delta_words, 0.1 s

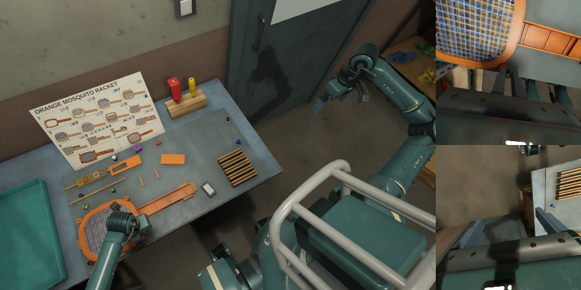R 418 664 510, 0 100 0, -87 0 -48, 110. L -252 913 108, 0 100 0, 88 0 48, 14. Base. Camera 989, 3 89 46, 100 -3 0

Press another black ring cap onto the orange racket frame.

R right 0 L left 7 down 13 near 10 tipaway 0 close 14 B500500500
